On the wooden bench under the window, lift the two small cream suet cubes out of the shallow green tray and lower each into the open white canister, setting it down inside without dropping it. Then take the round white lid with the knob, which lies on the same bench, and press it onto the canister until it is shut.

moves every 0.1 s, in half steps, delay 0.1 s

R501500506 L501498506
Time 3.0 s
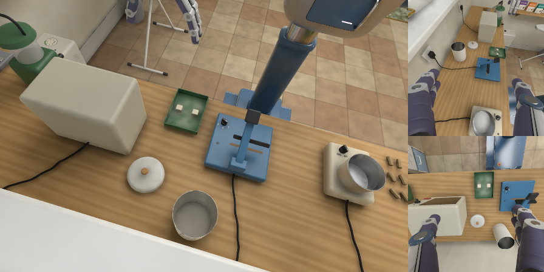C562 R484577356499600499597501475126t500425646i512574647m488574647e509506439 L600565290427567512515498599126t500575645i512426647m488426647e662508366

R495498508500500500500
R487502498497494507500
R473512483495482515500
R456520466493466528500
R439526450492450537500
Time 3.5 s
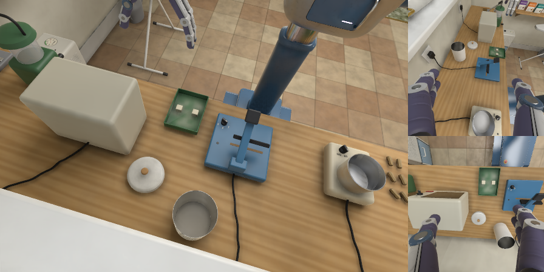C562 R477579352489599496599511489126t500425646i512574647m488574647e510506436 L601565290427567512514498599126t500575645i512426647m488426647e662508366

R430528435493436546500
R427526418495420557500
R434522404499406564500
R451522389505390570500
R475524379513378574500
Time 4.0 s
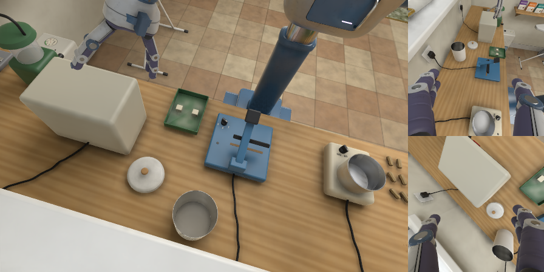C562 R459586326454584470562554557126t500425646i512574647m488574647e511509422 L601565290427567512514498599126t500575645i512426647m488426647e662508366

R509530377518374576500
R543542380521368576500
R577560392521368572500
R606580409523370568500
R624594431521374562500
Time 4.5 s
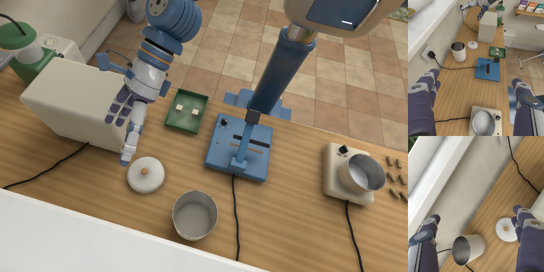C562 R472598293465565432439540569126t500425646i512574647m488574647e515516404 L601565290427567512514498599126t500575645i512426647m488426647e662508366

R629598454517384555500
R622594477511398545500
R604580497505418532500
R583566510505436523500
R555542513503460512500
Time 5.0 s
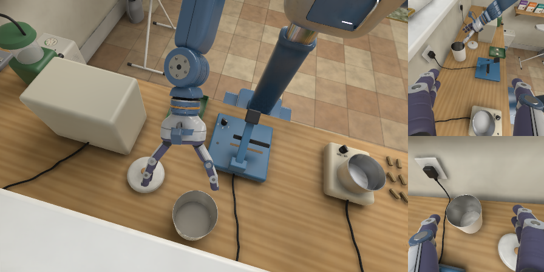C562 R499619284503567426400503499126t500425646i512574647m488574647e519526391 L601565290427567512514498599126t500575645i512426647m488426647e662508366

R529520513500480504500
hold
hold
hold
hold
hold
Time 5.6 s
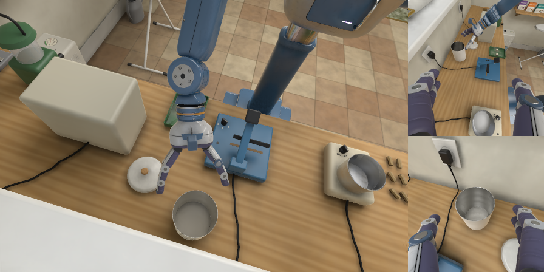C562 R503621284508568427401501490126t500425646i512574647m488574647e519527390 L601565290427567512514498599126t500575645i512426647m488426647e662508366

R505500511
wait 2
R504502507t500501500i500499500m500499500
R507516496t500503501i500498501m500498501
R510532482t500508503i500494502m500494502
R511544472t500503501i500498501m500498501
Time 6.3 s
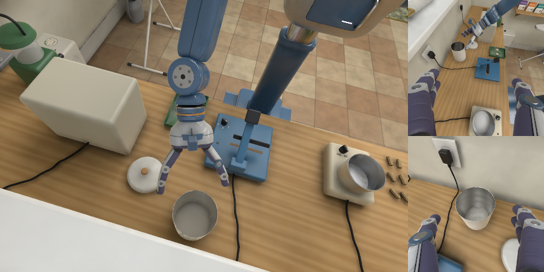C562 R503624283508568427401501490126t500427646i512573647m488573647e520530387 L601565290427567512514498599126t500575645i512426647m488426647e662508366

R511546468t500507503i500494502m500494502
R511542472t500511502i500491502m500491502
R510536478t500512503i500491502m500491502
R509528485
R506520491t500489496i500508497m500508497
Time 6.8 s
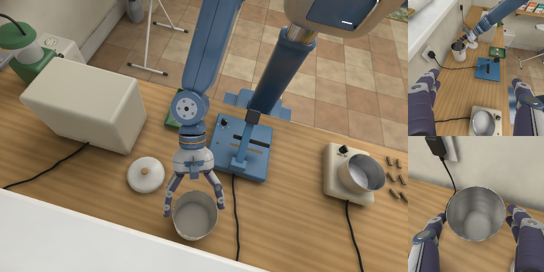C562 R505635273508568427401501490105t500440650i512562650m488562650e524542378 L601565290427567512514498599126t500575645i512426647m488426647e662508366

R504510500t500485495
R505502509
Rt500495498
hold
R506498513t500501500
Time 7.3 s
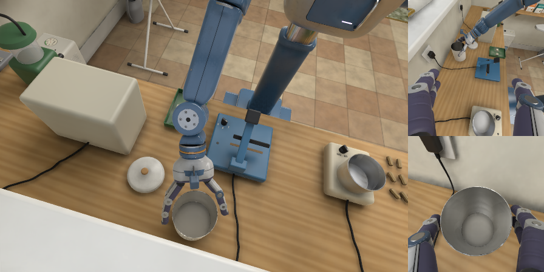C562 R505637271508568427401501490126t500427645i512571647m488571647e524544377 L600565290427567512514498599126t500575645i512426647m488426647e662508366

Rt500501500
Rt500506500i500495500m500495500
hold
Rt500505500
Rt500503500i500496500m500496500
Rt500503500i500496500m500496500
Ri500496500m500496500
Rt500503500i500496500m500496500
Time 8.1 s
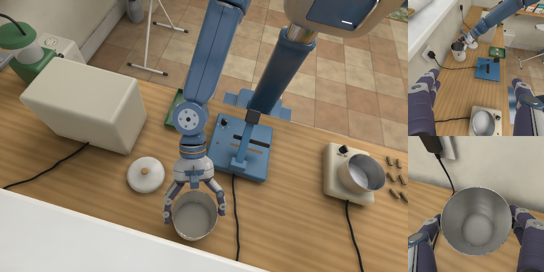C562 R505636270508568427401501490110t500436646i512562647m488562647e524544377 L601565290427567512514498599126t500575645i512426647m488426647e662508366

Rt500503500i500496500m500496500
Rt500503500i500496500m500496500
Rt500503500i500496500m500496500
Rt500503500i500501500m500496500
Rt500503500m500496500
Ri500497500m500498500
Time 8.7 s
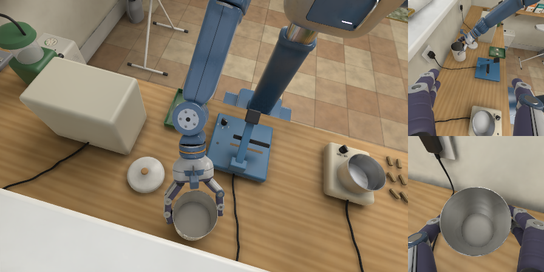C562 R505636270508568427401501490101t500440646i512559647m488558647e524544377 L601565290427567512514498599126t500575645i512426647m488426647e662508366

Rt500509501i500491501m500493501
Rt500515501i500486501m500487501
Rt500517501i500486501m500485501
Rt500518501i500485501m500484501
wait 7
R506490513
R506480513t500516501i500487501m500486501
R505468516m500487501
R505464520t500515501i500488501
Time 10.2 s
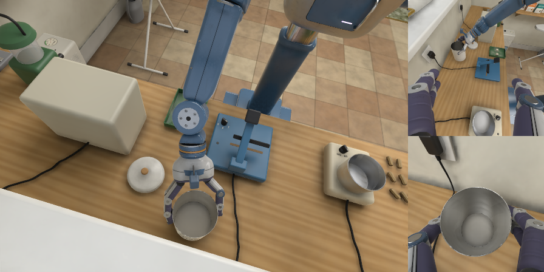C562 R505634270508568427401501490098t500441646i512557647m488557647e524542378 L600565290427567512514497599126t500575645i512426647m488426647e662508366

R504472518
R505488516
hold
hold
R499494536498496501500
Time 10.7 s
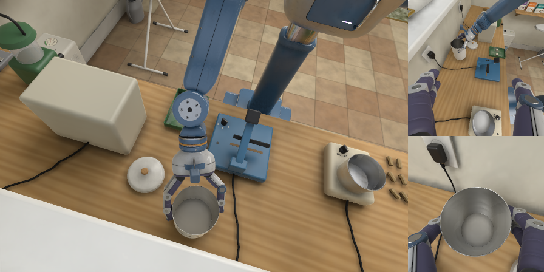C562 R505630271508568427401501490098t500441646i512557647m488557647e524539379 L600565290427567512514497599126t500575645i512426647m488426647e662508366

R492486564498492501500
R487482586497490499500
R484484597500488500500
R482488600500490500500
R480494601500490500500
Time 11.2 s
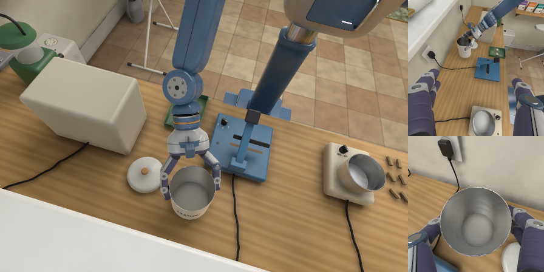C562 R501627288514567427402500482098t500441646i512557647m488557647e513529393 L600565290427567512515497599126t500575645i512426647m488426647e662508366

R481498599500490500500
R479500600500490500500
R477500601500490500500
R475502597501492502500
R476512587501494502500
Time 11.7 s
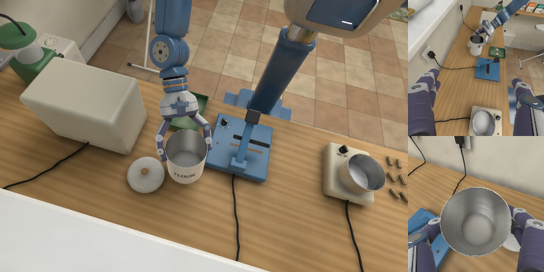C562 R497627312521567428404500472098t500441646i512557647m488557647e494530418 L601565290427567513515497599126t500575645i512426647m488426647e662508366

R481524568501496502500
R487534541
R493536519
R496528509
R498516508
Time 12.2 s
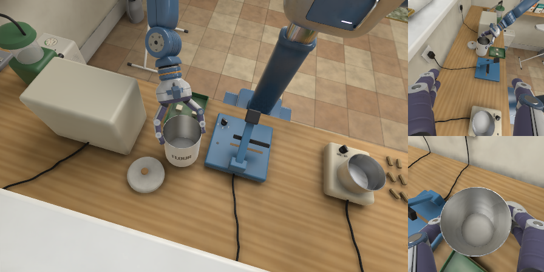C562 R494635322522567429405500470098t500441646i512557647m488557647e488537424 L600565290427567512514497599126t500575645i512426647m488426647e662508366

R496504509
hold
hold
hold
R496500509t500511501i500491501m500491501
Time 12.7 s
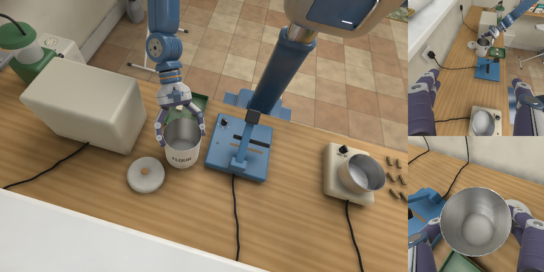C562 R495636322522567429405500470098t500441646i512557647m488557647e488537423 L601565290427567512514498599126t500575645i512426647m488426647e662508366

Rt500504500i500497500m500497500
Rt500499500i500501500m500501500
Rt500497500i500503500m500503500
Rt500495500i500505500m500505500
Rt500489500i500512500m500512500
Rt500491500i500510500m500510500
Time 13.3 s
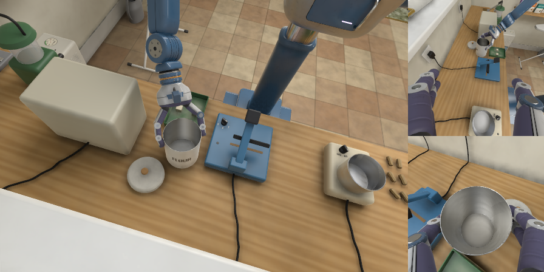C562 R495637322522567429405500470107t500437645i512562647m488561647e488537423 L600565290427567512514498599126t500575645i512426647m488426647e662508366

Ri500506500
Rt500498500
Ri500499500
hold
hold
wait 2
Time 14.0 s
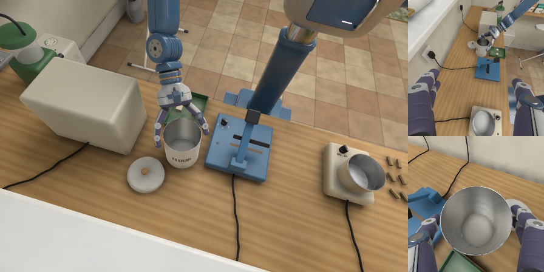C562 R495637322522567429405500470124t500429645i512570647m488570647e488537423 L601565290427567512514498599126t500575645i512426647m488426647e662508366

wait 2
R495496510
R492494514502498499500
R491490520503496501500
R488486526506494501500
R484484531507492503500
R484480535508488502500
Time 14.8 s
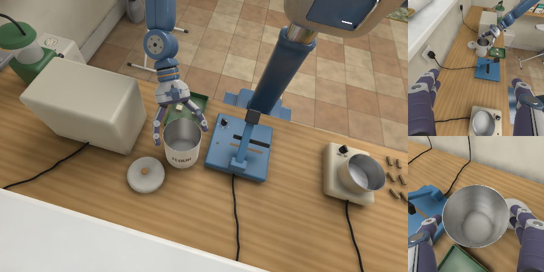C562 R493635325525569432406500465124t500429645i512570647m488570647e486538427 L601565290427567512515497599126t500575645i512426647m488426647e662508366

R486480542511486503500
R485478552515480505500
R485476561517476508500
R487474571519472512500
R490476579519470516500
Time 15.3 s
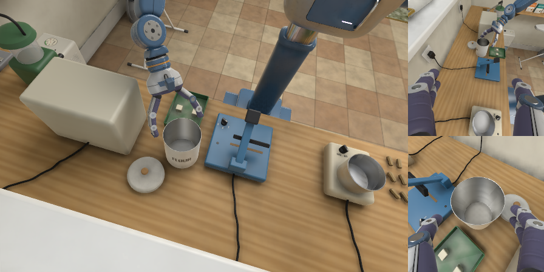C562 R491631334533577445414500449124t500429645i512570647m488570647e484539436 L601565290427567512515497599126t500575645i512426647m488426647e662508366

R495480583519468516500
R502486583519466516500
R509494579519466519500
R514500576516466518500
R521506572516466518500
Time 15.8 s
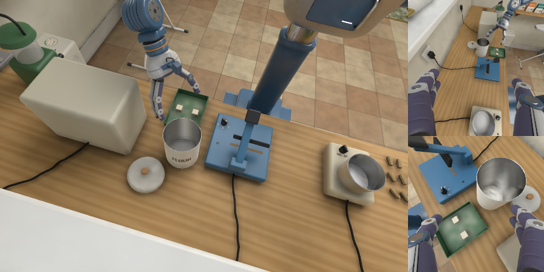C562 R492629349534588467431499427124t500429645i512570647m488570647e482541445 L601565290427567512515497599126t500575645i512426647m488426647e662508366

R527512570516466518500
R530522561514468519500
R531532551511468519500
R534544536510468520500
R533552524509470518500
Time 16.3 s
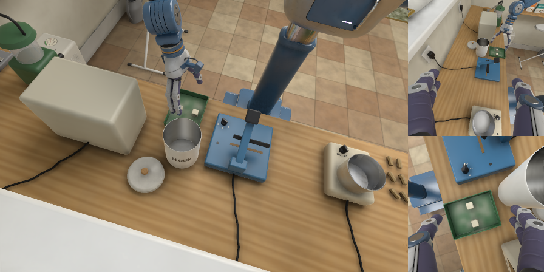C562 R499638359525596485456498410124t500429645i512570647m488570647e485535439 L600565290427567512514498599126t500575645i512426647m488426647e662508366

R528552511507476515500
R520544502505482511500
R509524504502490508500
hold
R498496515
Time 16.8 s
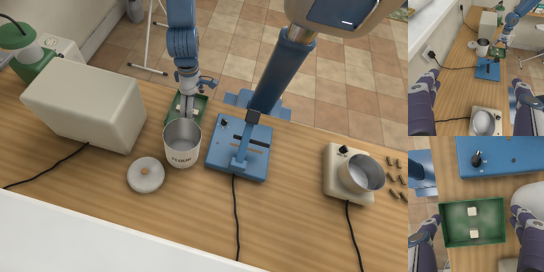C562 R504648357517598492470498405124t500429645i512570647m488570647e494529421 L601565290427567512514497599126t500575645i512426647m488426647e662508366

hold
Rt500501501m500499500
R499496514500500500500t500517506i500493503m500493503
Rt500548510i500471509m500470509
Rt500576502i500452509m500452509
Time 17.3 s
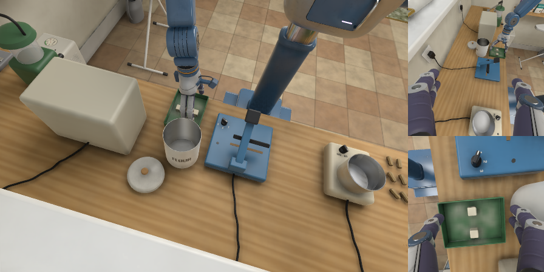C562 R504648357517598492470497405102t500444651i512563650m488563650e493529421 L601565290427567512514497599126t500575645i512426647m488426647e662508366

Rt500592482i500451506m500451507
Rt500573473i500461501m500462501
Rt500542478i500477499
Ri500488499m500488499
Rt500517488
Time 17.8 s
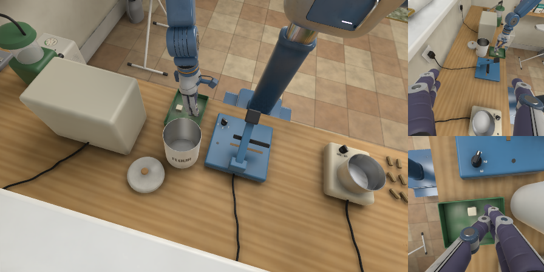C562 R504647357518598492470497405000t500522643i512523657m488523657e493529421 L601565290427567512514498599126t500575645i512426647m488426647e662508366

R498496515t500496502i500492499m500492499
Rt500494503
Rt500494503
Rt500493503
Rt500492503
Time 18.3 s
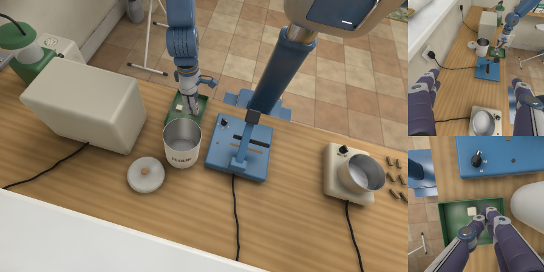C562 R504647357518598492470497405000t500515647i512519657m488519657e493529421 L601565290427567512514498599126t500575645i512426647m488426647e662508366

Rt500492503
Rt500490504
Rt500489504
Rt500489504
Rt500489503
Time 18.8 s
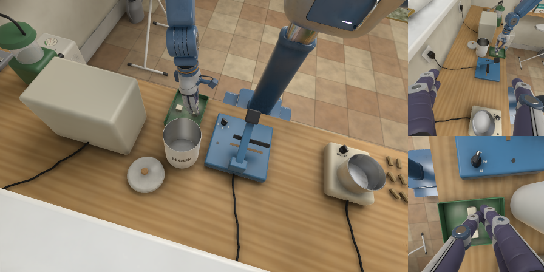C562 R504647357518598492470497405000t500502651i512516656m488516656e493529421 L601565290427567512514498599126t500575645i512426647m488426647e662508366

Rt500489503
Rt500489503
Rt500489502
hold
Rt500493501
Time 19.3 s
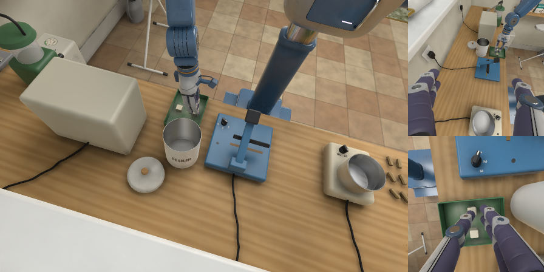C562 R504647357518598492470497405011t500487655i512516656m488516656e493529421 L601565290427567512514498599126t500575645i512426647m488426647e662508366

Rt500493501
Rt500493501
Rt500493501
Rt500493501
Rt500493500
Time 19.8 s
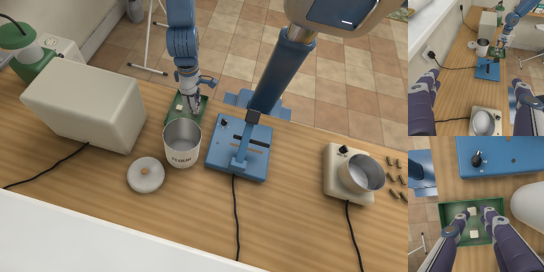C562 R504647357518598492470497405021t500477656i512516656m488516656e493529421 L601565290427567512514498599126t500575645i512426647m488426647e662508366

Rt500493500
Rt500493500
Rt500493500
Rt500493500
R498498515t500498500
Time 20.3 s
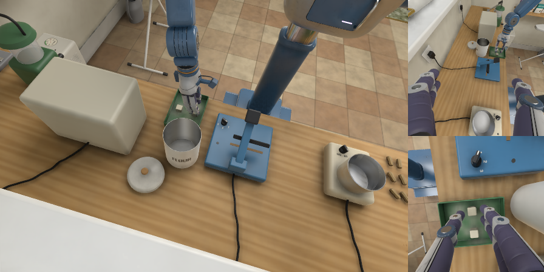C562 R504647357518598492470497405031t500467657i512516656m488516656e493529421 L601565290427567512514498599126t500575645i512426647m488426647e662508366

R499510514500498500500t500498500
R499524514500496500500t500498500
R499532514
R499530514501498502500t500498500
R499522514t500498500
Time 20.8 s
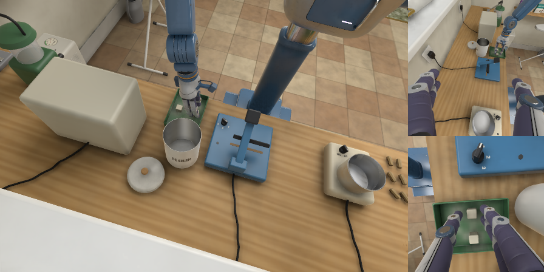C562 R504654357518598492472497404034t500465657i512516656m488516656e494531416 L600565290427567512514498599126t500575645i512426647m488426647e662508366

R499516514t500498500
R499508517500500500500t500498500
Rt500498500
Rt500498500
Rt500498500
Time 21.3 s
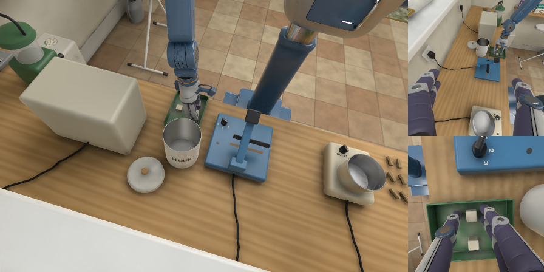C562 R504657357518598492473497404038t500460656i512516656m488516656e494533414 L601565290427567512514498599126t500575645i512426647m488426647e662508366

Rt500499500
hold
Rt500499500
hold
hold
Rt500503500
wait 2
Rt500503500
Rt500503500
Rt500503500
Rt500503500
Rt500503500
Rt500506500
hold
Rt500506500
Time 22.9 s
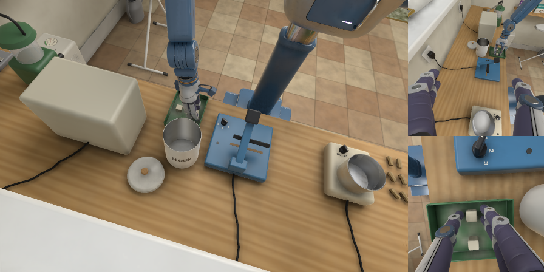C562 R504657357518598492473497404029t500469656i512516656m488516656e494533414 L601565290427567512514498599126t500575645i512426647m488426647e662508366

Rt500506500
Rt500506500
Rt500506499
Rt500506499
Rt500506499
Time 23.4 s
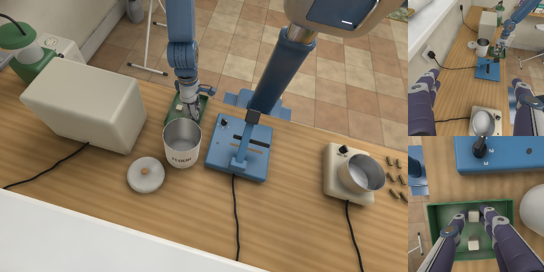C562 R504657357518598492473497404021t500478656i512516656m488516656e494533414 L601565290427567512514498599126t500575645i512426647m488426647e662508366

Rt500506499
R499490514
R496468509498500501500
R495440503497500502500i500498500m500498500
R494416499493502504500
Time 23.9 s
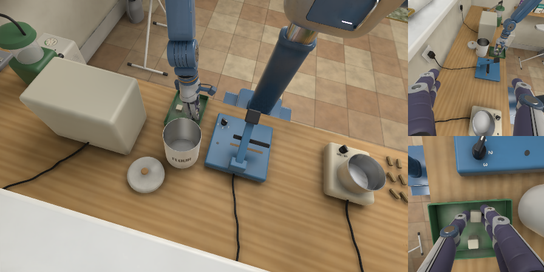C562 R504653356518598491473496404018t500481655i512517657m488517657e494530418 L600565290427567512515497599126t500575645i512426647m488426647e662508366

R493400493490502506500
R491394489488502507500
R490398483485502507500
R486404469482504509500
R480416456480504510500
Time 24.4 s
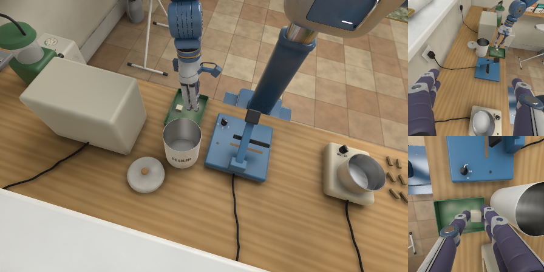C562 R502628349511597479473483405018t500482655i512517657m488517657e497520431 L601565290427567512515498599126t500575645i512426647m488426647e662508366

R475440436480502510500
R473468425484502508500
R476486430487502506500
R481496446489502505500
R490500476
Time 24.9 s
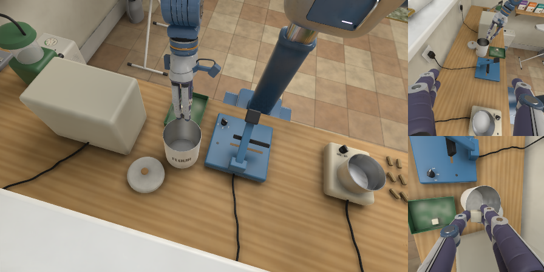C562 R495616329504593465472467410018t500482655i512517657m488517657e506514419 L601565290427567512514498599126t500575645i512426647m488426647e662508366

R496500500
hold
hold
hold
hold
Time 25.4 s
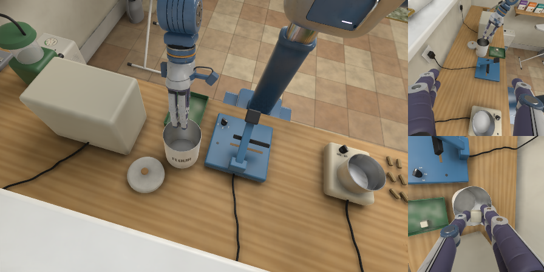C562 R495617326503593463473465411018t500482655i512517657m488517657e507514418 L601565290427567512514498599126t500575645i512426647m488426647e662508366

hold
R498524501508500498500
R502550487515500493500t500502500
R505572478520500490500
R508578474522502489500
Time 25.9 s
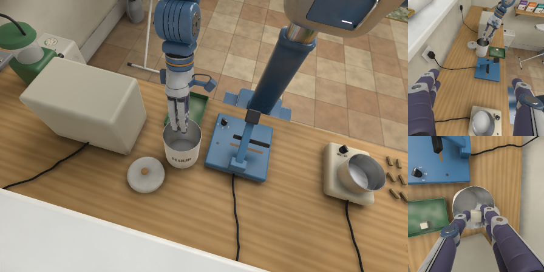C562 R495624323506595469472472408018t500481656i512516657m488517657e510519406 L601564290427567512514498599126t500575645i512426647m488426647e662508366

R510578482522502489500
R512576493520500490500
R511572498518500491500
R510566501515500493500
R510562501510502496500
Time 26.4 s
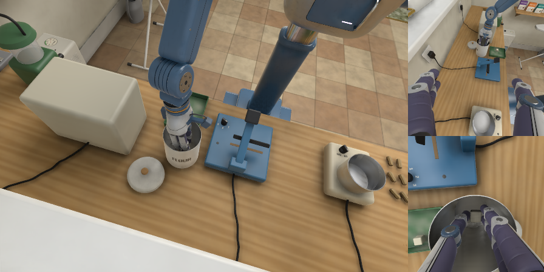C562 R498645319516598488470493405018t500481656i512516657m488517657e514536387 L601565290427567512514498599126t500575645i512426647m488426647e662508366

R510554501
R506540501500500500500
R505528504
R501512506i500499500
hold
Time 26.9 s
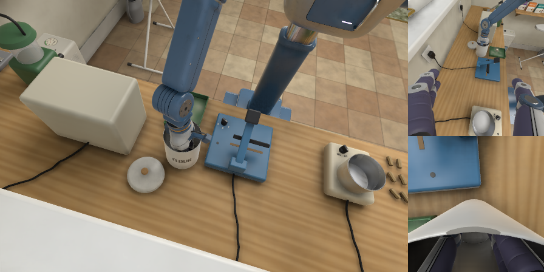C562 R500657318517598491470497405018t500481656i512516657m488517657e516543382 L600565290427567512514498599126t500575645i512426647m488426647e662508366

R499498506500502500500
hold
Rt500497500i500501500m500499500
Rm500499500
hold
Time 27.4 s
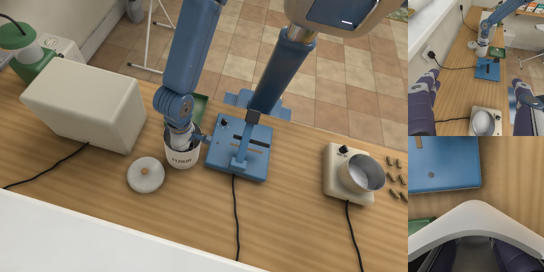C562 R500657318517598491470497405019t500480656i512516657m488517657e515544382 L601565290427567512514498599126t500575645i512426647m488426647e662508366

Rt500497500i500500501m500500499
Rm500501500
Rt500497500m500501500
Rt500497500
hold
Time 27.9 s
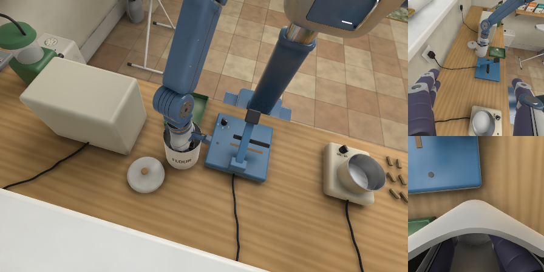C562 R500657318517598491470497405021t500476656i512512656m488517657e515544382 L601565290427567512514498599126t500575645i512426647m488426647e662508366

Rt500497500
Rt500497500
hold
Rt500497500
Rt500497500
R499492506
R494470506t500498500
R491446508498500501500t500498500
